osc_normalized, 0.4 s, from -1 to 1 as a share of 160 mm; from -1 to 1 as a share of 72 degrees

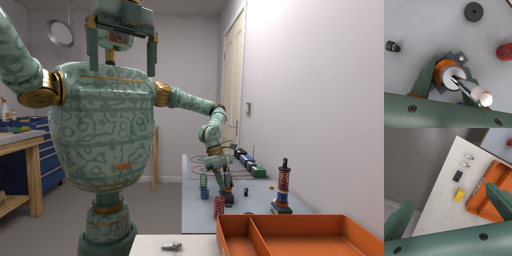R 450 -169 1304, 0 0 -100, 11 99 0, 110. L 433 263 921, 47 -5 -88, -10 -100 0, 38. Base. Camera 856 -404 1242, -67 73 -13, 73 68 3

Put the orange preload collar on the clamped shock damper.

[0.000, 0.000, 0.000, 0.000, 0.000, 0.000, -1.00, 0.000, -0.001, 0.004, -0.003, -0.001, -0.363, 0.01, 0.000, 0.000, 0.000]
